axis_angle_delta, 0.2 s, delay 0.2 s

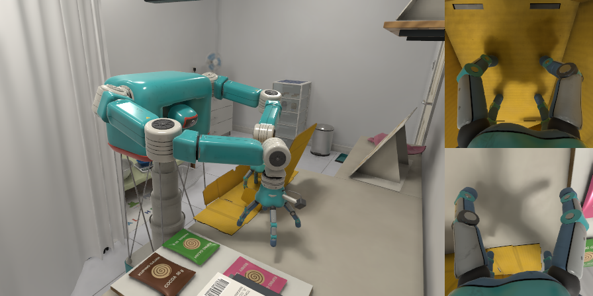R 607 -218 855, 0 0 -100, -84 -54 0, 126, tips 0 -81 118, 81 0 119, 0 81 119, -81 0 118. L 459 39 815, 0 0 -100, 73 69 0, 90, tips 0 51 124, 51 0 124, 0 -52 123, -51 0 123. Base. Camera 857 -856 1327, -51 79 -34, 84 55 2

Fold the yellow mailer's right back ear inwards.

right position: -0.1 7.1 -1.0; rotation: 0.01 -0.01 1.00 11.2; thumb: 0.0 0.0 0.0; index: 0.0 0.0 0.0; middle: 0.0 0.0 0.0; ring: -0.1 0.0 0.0
left position: -0.1 0.1 -1.0; rotation: -0.86 0.48 0.18 0.2; gripper: 8.9; thumb: 0.0 0.0 0.0; index: -0.1 0.0 0.0; middle: 0.0 0.1 0.0; ring: -0.6 0.0 0.1
base: 0.0 0.0 0.0
